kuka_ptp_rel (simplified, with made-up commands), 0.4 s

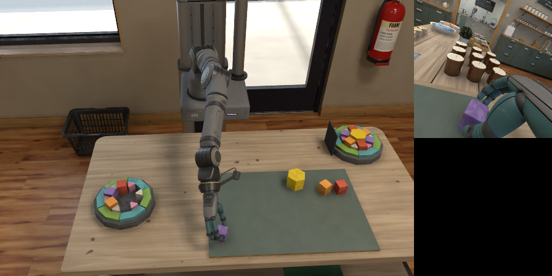R joints -12 71 -30 46 58 22 -1, 764 30 44, 27 33 -90, 91 -40 13, 44, tips 13 11 105, 20 68 105, 5 68 105. Torso joints 560. Base. Camera 1419 -23 974, -75 2 -66, 3 100 -1

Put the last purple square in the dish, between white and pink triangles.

PTP_REL {A1 0.00, A2 0.10, A3 -0.03, A4 -0.12, A5 -0.02, A6 0.01, A7 0.09}
GRIP(33.2)
SET_thumb({thumb_x 0.0, thumb_y 5.9, thumb_z 0.0})
SET_index({index_x 0.0, index_y -5.2, index_z 0.0})
SET_middle({middle_x 0.0, middle_y -5.1, middle_z 0.0})
